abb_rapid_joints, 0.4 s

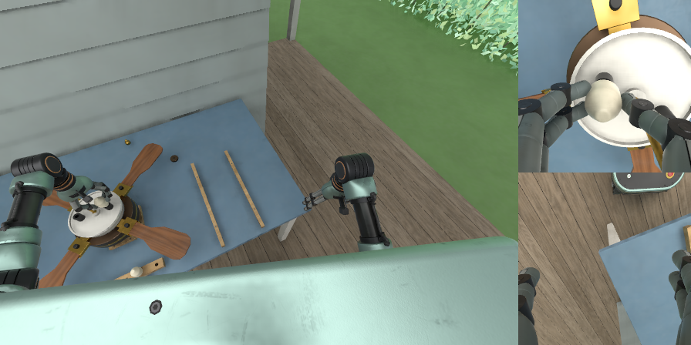R joints -9 10 119 10 -109 -85, 358 -270 246, 0 0 -100, 0 100 0, 126, tips 0 -75 146, 12 74 147, -12 74 147. L joints 12 42 72 41 -88 -54, 455 538 227, 0 0 -100, -74 67 0, 26, tips 0 22 145, 12 -21 146, -12 -21 146. Torso joints 931. Base. Camera 119 -6 916, 50 -5 -87, -10 -99 0
T_ROB_R: MoveAbsJ [-9.1,9.7,118.9,10.2,-109.4,-85.1], vmax, fine, tool0;
T_ROB_R: g_MoveTo 126.1;
T_ROB_R: Set_thumb [0.0,-74.9,145.6];
T_ROB_R: Set_index [11.5,73.7,146.7];
T_ROB_R: Set_middle [-11.5,73.7,146.7];
T_ROB_L: MoveAbsJ [11.9,42.2,72.0,41.1,-88.1,-54.1], vmax, fine, tool0;
T_ROB_L: g_MoveTo 26.1;
T_ROB_L: Set_thumb [0.0,22.3,145.3];
T_ROB_L: Set_index [11.5,-21.1,146.5];
T_ROB_L: Set_middle [-11.5,-20.8,146.1];
Set_torso [931.1];
Set_base [0.0,0.0,0.0];

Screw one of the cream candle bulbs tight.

T_ROB_R: Set_index [11.5,73.6,146.8];
T_ROB_R: Set_middle [-11.5,73.6,146.8];
T_ROB_L: MoveAbsJ [11.9,42.1,72.2,40.8,-88.1,-47.1], vmax, fine, tool0;
T_ROB_L: g_MoveTo 34.2;
T_ROB_L: Set_thumb [0.0,26.9,145.3];
T_ROB_L: Set_index [11.5,-25.6,146.6];
T_ROB_L: Set_middle [-11.5,-25.2,146.2];
Set_base [0.1,0.0,0.0];
